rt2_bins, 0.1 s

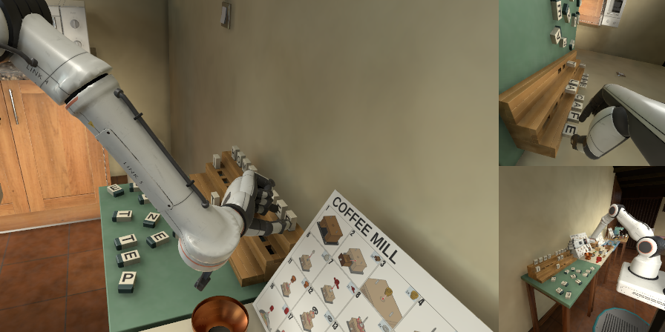R 772 -136 141, 90 13 -41, -8 99 12, 19, tips 21 40 176, 21 96 178, 10 63 90, -15 60 81, -31 59 73. Base. Camera 424 -747 620, 36 81 -46, 93 -36 8

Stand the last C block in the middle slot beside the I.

0 121 140 128 114 135 141 218 128 128 128 127 129 128 127 127 129 129 127 133 128 127 130 128 128 128
